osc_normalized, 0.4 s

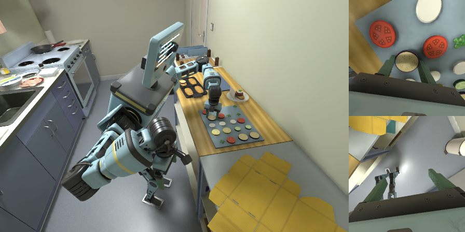R 378 -411 256, 0 0 -100, 0 -100 0, 110. L 428 242 26, -1 -1 -100, 100 -9 0, 60. Base. Camera 565 -743 823, -31 72 -62, 93 36 -6

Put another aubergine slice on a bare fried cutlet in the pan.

[0.000, 0.000, 0.000, 0.000, 0.000, 0.000, -1.00, -0.012, 0.043, 0.114, 0.000, 0.000, 0.000, -0.06, 0.000, 0.000, 0.000]
